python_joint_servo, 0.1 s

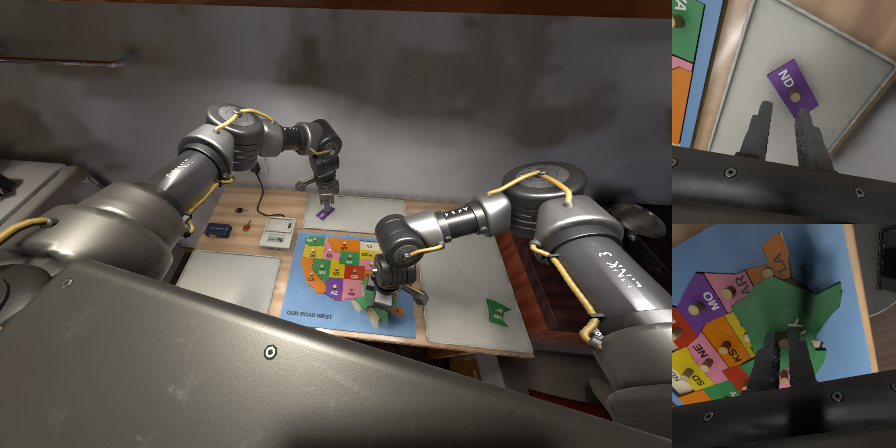R joints 79 1 -118 114 -69 -21 112, 330 -50 73, 0 -1 -100, -100 0 0, 10. L joints 80 13 -112 57 -64 4 69, 614 194 71, 0 0 -100, 93 37 0, 24. Torso joints 806. Base. Camera 119 20 729, 53 15 -83, 27 -96 0
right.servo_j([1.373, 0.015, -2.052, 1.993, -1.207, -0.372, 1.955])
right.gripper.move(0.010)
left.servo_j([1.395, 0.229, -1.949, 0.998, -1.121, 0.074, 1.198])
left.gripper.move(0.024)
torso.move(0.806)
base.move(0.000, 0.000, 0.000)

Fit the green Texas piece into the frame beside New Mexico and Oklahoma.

right.servo_j([1.353, -0.018, -2.067, 1.962, -1.196, -0.382, 2.084])
right.gripper.move(0.000)
left.servo_j([1.376, 0.221, -1.969, 0.935, -1.096, 0.094, 1.155])
